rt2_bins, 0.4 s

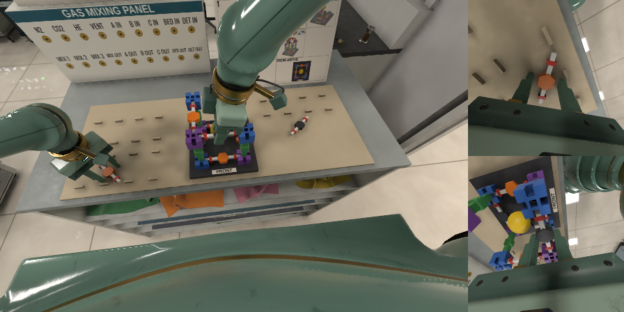R 366 1 1048, 1 25 -97, -100 -1 -1, 28. L 373 333 902, 0 0 -100, -75 66 0, 44. Base. Camera 119 -7 1388, 48 -5 -88, -11 -99 0

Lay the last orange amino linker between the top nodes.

0 128 128 128 128 128 130 159 127 128 128 130 128 128 254 128 128 128
